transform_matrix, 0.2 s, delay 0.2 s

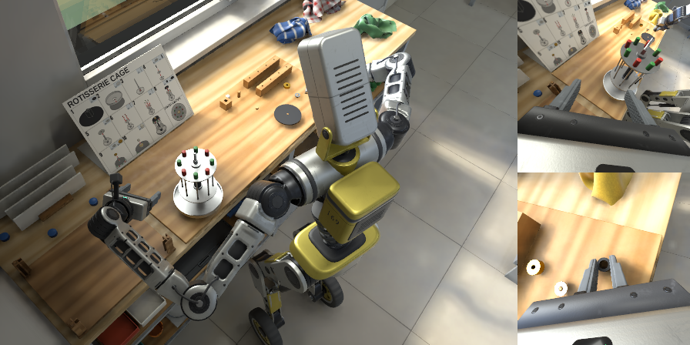R 516 -408 30, 43 -43 -79, -71 -70 0, 21. L 312 461 252, 53 -62 -57, -76 -65 0, 80. Base. Camera -369 621 1276, 44 -38 -81, -57 -82 7
right matrix: 0.558 -0.709 0.432 0.516 -0.561 -0.705 -0.434 -0.408 0.612 0.000 -0.791 0.030; gripper: 0.021
left matrix: 0.369 -0.763 0.531 0.312 -0.440 -0.646 -0.623 0.461 0.819 -0.004 -0.574 0.252; gripper: 0.080
base: 0.000 0.000 0.000

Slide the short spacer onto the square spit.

right matrix: 0.557 -0.709 0.433 0.516 -0.559 -0.705 -0.436 -0.407 0.614 0.000 -0.789 0.042; gripper: 0.000
